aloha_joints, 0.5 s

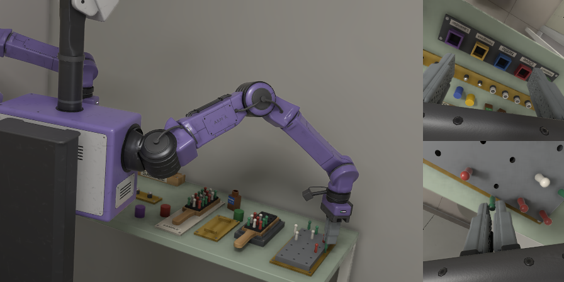R joints 130 34 -45 76 37 -59 8, 378 -674 55, 0 0 -100, 86 51 0, 9. L joints 144 44 61 130 99 92 -127, 338 120 232, 0 0 -100, -13 99 0, 94. Torso joints 768. Base. Camera -1308 -760 847, 92 26 -31, 30 -95 10
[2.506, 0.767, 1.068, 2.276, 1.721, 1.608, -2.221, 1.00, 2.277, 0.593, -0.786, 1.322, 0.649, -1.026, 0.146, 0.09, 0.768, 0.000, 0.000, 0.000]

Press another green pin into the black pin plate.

[2.506, 0.768, 1.066, 2.276, 1.720, 1.608, -2.223, 1.00, 2.419, 0.454, -0.848, 1.436, 0.649, -1.101, 0.213, 0.00, 0.768, 0.000, 0.000, 0.000]
